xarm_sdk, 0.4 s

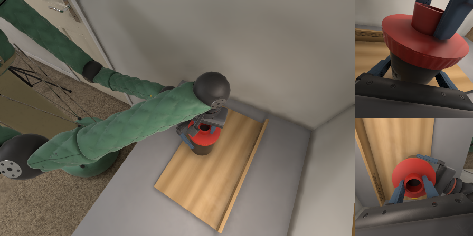R 1003 -3 185, 0 0 -100, -100 8 0, 45. L 999 1 86, 76 -53 -37, -57 -82 0, 103. Camera 1010 -261 719, -18 45 -88, 96 26 -6
right.set_servo_cartesian([1003.1, -3.2, 184.7, 180.0, 0.0, -94.5])
right.set_gripper_position(346)
left.set_servo_cartesian([999.2, 0.5, 85.8, 179.3, -68.0, -34.3])
left.set_gripper_position(800)

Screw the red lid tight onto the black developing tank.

right.set_servo_cartesian([1003.3, -3.5, 183.7, 180.4, -0.2, -94.0])
right.set_gripper_position(441)
left.set_servo_cartesian([999.3, 0.3, 85.1, 179.8, -67.9, -34.8])
left.set_gripper_position(722)
